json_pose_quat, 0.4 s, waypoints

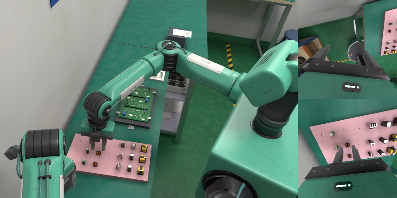R 537 70 60, 0 -1 -100, -91 -41 0, 29. L 439 376 223, 0 0 -100, 0 -100 0, 110. Camera 109 632 915, 31 -69 -65, -86 -49 11
{"right": {"position": [0.537, 0.070, 0.060], "rotation": [0.003, 0.839, -0.543, 0.001], "gripper": 0.029}, "left": {"position": [0.439, 0.376, 0.223], "rotation": [0.001, 1.000, 0.000, -0.001], "gripper": 0.110}}

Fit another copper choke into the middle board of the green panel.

{"right": {"position": [0.537, 0.069, 0.029]}, "left": {"rotation": [0.000, 1.000, 0.000, 0.000]}}
